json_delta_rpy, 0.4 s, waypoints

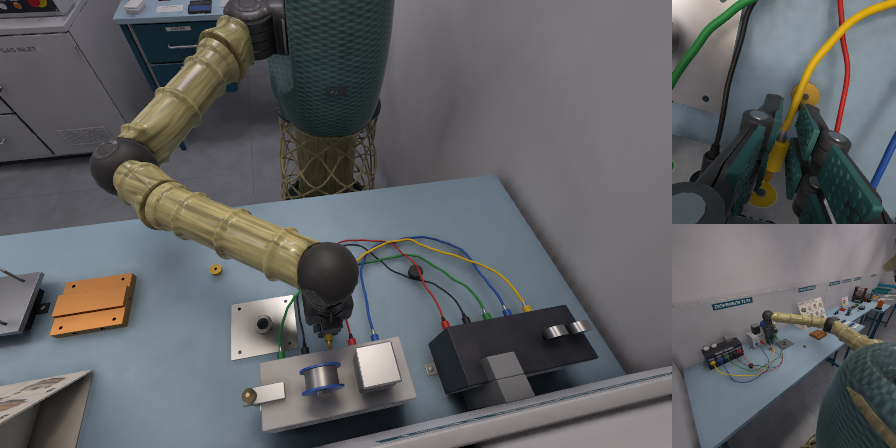R 821 -79 69, -1 -1 -100, -9 100 0, 14. Base. Camera 1010 -97 692, -56 8 -82, 10 99 3

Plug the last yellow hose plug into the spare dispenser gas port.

{"arm": {"position": {"x": 13.7, "y": -0.7, "z": -0.2}, "grip": 0.00}, "base": {"forward": 0.1, "left": 0.0, "turn_left": 0.0}}
